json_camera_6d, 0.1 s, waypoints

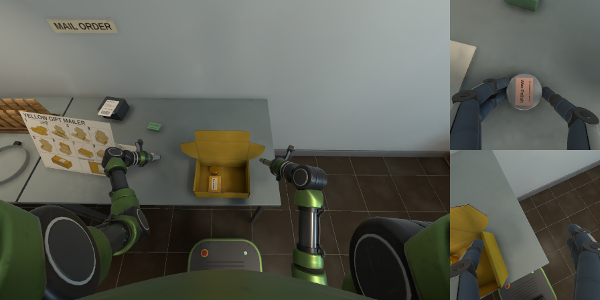R 223 66 800, 20 3 98, 93 32 -20, 126, tips 0 -75 145, 12 74 147, -12 74 147. L -386 36 1019, 0 0 100, 100 -1 0, 49, tips 0 33 146, 12 -32 147, -12 -33 147. Base. Head 0 60. Camera 924, 0 -50 -87
{"right": {"position": [0.223, 0.066, 0.800], "rotation": [0.314, -0.949, -0.040, 0.928, 0.315, -0.199], "gripper": 0.126, "thumb": [0.000, -0.075, 0.145], "index": [0.012, 0.074, 0.147], "middle": [-0.012, 0.074, 0.147]}, "left": {"position": [-0.386, 0.036, 1.019], "rotation": [-0.005, -1.000, 0.000, 1.000, -0.005, 0.003], "gripper": 0.049, "thumb": [0.000, 0.033, 0.146], "index": [0.012, -0.032, 0.147], "middle": [-0.012, -0.033, 0.147]}, "base": [0.000, 0.000, 0.000], "head": [-0.002, 1.048]}

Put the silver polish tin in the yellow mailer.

{"right": {"position": [0.223, 0.066, 0.800], "rotation": [0.314, -0.949, -0.037, 0.929, 0.315, -0.193], "gripper": 0.126, "thumb": [0.000, -0.075, 0.145], "index": [0.012, 0.074, 0.146], "middle": [-0.012, 0.074, 0.146]}, "left": {"position": [-0.386, 0.036, 1.019], "rotation": [-0.006, -1.000, 0.000, 1.000, -0.006, 0.002], "gripper": 0.032, "thumb": [0.000, 0.020, 0.142], "index": [0.012, -0.021, 0.144], "middle": [-0.012, -0.021, 0.144]}, "base": [0.000, -0.001, 0.000], "head": [-0.012, 1.047]}
